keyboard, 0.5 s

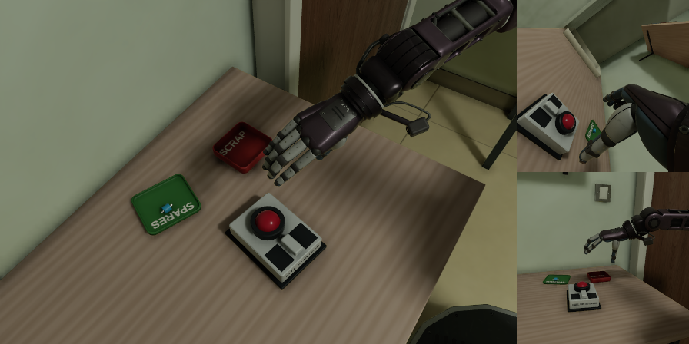R 39 504 363, -44 90 -1, -68 -35 -64, 81, tips 13 -10 103, 18 89 104, 3 90 105, -11 90 102, -24 88 86. Base. Camera 664, -4 82 57, 100 4 0

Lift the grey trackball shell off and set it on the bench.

> a5 f63 s44 k7 q5 l9
